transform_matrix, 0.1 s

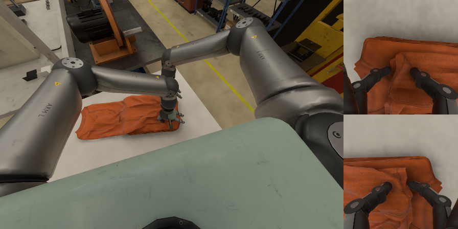R 575 -115 79, 6 10 -99, -16 -98 -11, 28, tips 0 -24 144, 23 103 129, 0 21 147, -23 103 129. L 394 -73 76, 2 6 -100, 17 98 7, 31, tips 0 25 145, 23 -99 132, 0 -24 146, -23 -101 130. Base. Camera 115 -19 738, 42 -13 -90, -29 -96 0
right matrix: 0.985 -0.160 0.063 0.575 -0.166 -0.981 0.098 -0.115 0.046 -0.107 -0.993 0.079; gripper: 0.028; thumb: 0.000 -0.024 0.144; index: 0.023 0.103 0.129; middle: 0.000 0.021 0.147; ring: -0.023 0.103 0.129
left matrix: -0.986 0.167 0.019 0.394 0.168 0.984 0.063 -0.073 -0.009 0.066 -0.998 0.076; gripper: 0.031; thumb: 0.000 0.025 0.145; index: 0.023 -0.099 0.132; middle: 0.000 -0.024 0.146; ring: -0.023 -0.101 0.130
base: 0.000 0.000 0.000

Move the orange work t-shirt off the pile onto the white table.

right matrix: 0.985 -0.160 0.065 0.575 -0.166 -0.980 0.107 -0.112 0.046 -0.116 -0.992 0.077; gripper: 0.020; thumb: 0.000 -0.020 0.145; index: 0.023 0.104 0.128; middle: 0.000 0.016 0.147; ring: -0.023 0.102 0.129
left matrix: -0.986 0.167 0.023 0.395 0.169 0.982 0.081 -0.070 -0.009 0.083 -0.996 0.075; gripper: 0.024; thumb: 0.000 0.021 0.145; index: 0.023 -0.103 0.128; middle: 0.000 -0.020 0.146; ring: -0.023 -0.103 0.129
